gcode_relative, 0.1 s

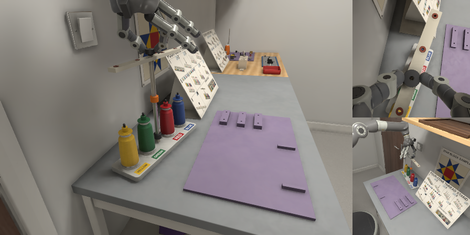R 797 -38 326, 8 -51 -86, -99 -15 0, 23, tips 0 -23 178, 30 126 156, 0 23 179, -30 126 156. Base. Camera 511 503 404, 33 -83 -44, -94 -35 -4

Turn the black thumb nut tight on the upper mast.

G91 G1 X0.0 Y0.0 Z0.0 A0.0 B0.0 C0.0 S24.5
M100 (thumb) 0.0 -4.0 1.3
M100 (middle) 0.0 4.7 0.9
